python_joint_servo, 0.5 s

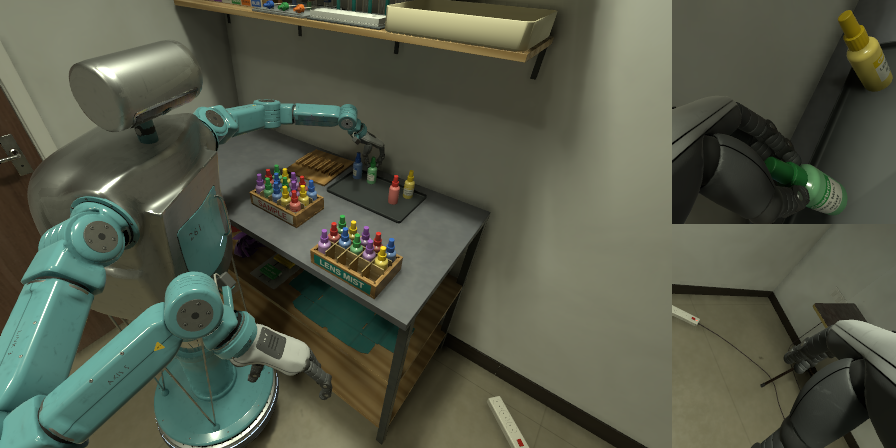R joints 37 72 -11 130 65 -87 41, 439 -348 200, 0 0 -100, 100 0 0, 96, tips 15 -12 123, 21 106 124, 4 106 125. L joints 52 74 -43 76 60 -56 32, 529 604 87, 0 0 -100, -88 -48 0, 16, tips 15 -31 124, 24 -63 125, 6 -62 125. Torso joints 301. Base. Camera 548 -621 752, -10 78 -62, 99 14 1
right.servo_j([0.638, 1.265, -0.185, 2.268, 1.131, -1.524, 0.715])
right.gripper.move(0.096)
right.move_thumb(0.015, -0.012, 0.123)
right.move_index(0.021, 0.106, 0.124)
right.move_middle(0.004, 0.106, 0.125)
left.servo_j([0.901, 1.295, -0.754, 1.331, 1.049, -0.982, 0.552])
left.gripper.move(0.016)
left.move_thumb(0.015, -0.031, 0.124)
left.move_index(0.024, -0.063, 0.125)
left.move_middle(0.006, -0.062, 0.125)
torso.move(0.301)
base.move(0.000, 0.000, 0.000)

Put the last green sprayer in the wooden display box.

right.servo_j([0.637, 1.266, -0.184, 2.268, 1.131, -1.523, 0.715])
left.servo_j([1.023, 1.322, -0.695, 1.409, 1.074, -1.175, 0.516])
left.gripper.move(0.000)
left.move_thumb(0.017, -0.051, 0.117)
left.move_index(0.022, -0.051, 0.121)
left.move_middle(0.005, -0.052, 0.121)
